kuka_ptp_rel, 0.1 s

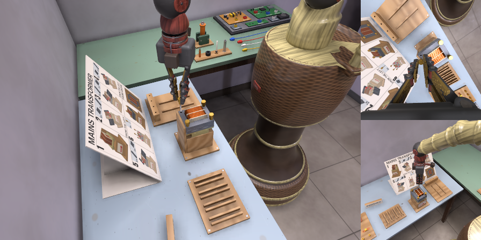R joints -18 12 34 85 0 48 -42, 581 183 222, 0 0 -100, -87 49 0, 13. Torso joints 250. Base. Camera 670 705 680, -11 -67 -73, -97 22 -6

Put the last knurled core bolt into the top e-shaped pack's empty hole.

PTP_REL {A1 0.00, A2 -0.05, A3 0.15, A4 0.16, A5 0.01, A6 -0.28, A7 -0.01}
GRIP(7.5)
